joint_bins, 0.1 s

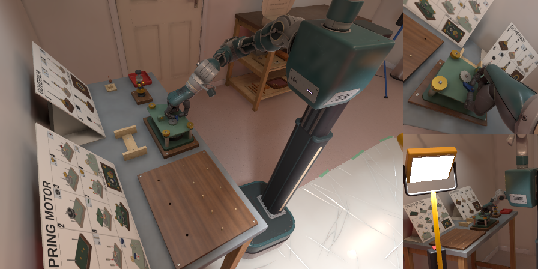R joints 9 58 -28 129 23 -68 49, 463 -211 75, 12 0 -99, 99 4 12, 8, tips 16 30 106, 18 61 109, 6 45 63, -10 43 56, -22 42 51. Torso joints 769. Base. Camera 658 470 671, -30 -65 -70, -93 36 7

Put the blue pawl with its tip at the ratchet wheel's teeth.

129 128 128 129 129 127 128 21 128 128 128 128 128 128 128 128 128 128 128 128 128 128 128 128 128 128 128
